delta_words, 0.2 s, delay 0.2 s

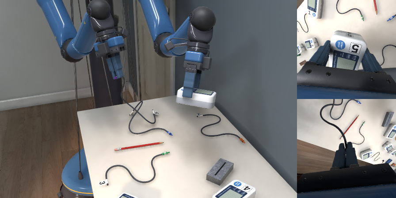R -120 479 1059, 24 91 -33, 86 -36 -37, 7. L 113 483 919, -18 91 -38, 30 42 86, 74. Base. Camera 713, -1 48 88, 100 3 0

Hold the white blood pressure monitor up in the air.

R right 1 up 7 away 2 tipnear 1 ccw 2 close 7 L up 1 tipaway 0 close 10 B500500500
